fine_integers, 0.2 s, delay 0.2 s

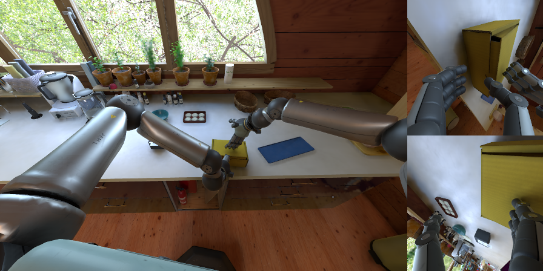R 691 -49 140, 40 41 -82, -88 -7 -47, 126, tips 0 -76 145, 23 75 146, 0 74 147, -23 74 146. L 531 -38 70, 70 -23 -67, 67 -13 74, 34, tips 0 27 145, 23 -24 147, 0 -25 147, -23 -25 147. Base. Head 9 45. Camera 136 11 666, 70 11 -71, 16 -99 0
69067,-4874,14021,-19395,16233,-584,12610,0,-7584,14470,2303,7477,14598,0,7383,14690,-2303,7434,14626,53105,-3764,7035,18688,14830,5808,3365,0,2658,14509,2303,-2410,14701,0,-2477,14667,-2303,-2498,14659,0,0,0,1578,7822

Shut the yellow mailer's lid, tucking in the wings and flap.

68710,-4859,12574,-19354,16226,-648,12610,0,-7574,14476,2303,7484,14637,0,7367,14698,-2303,7394,14698,52654,1921,8063,18914,12843,5649,2303,0,2213,14508,2303,-2038,14701,0,-2122,14667,-2303,-2142,14659,17,-17,2,1571,7824
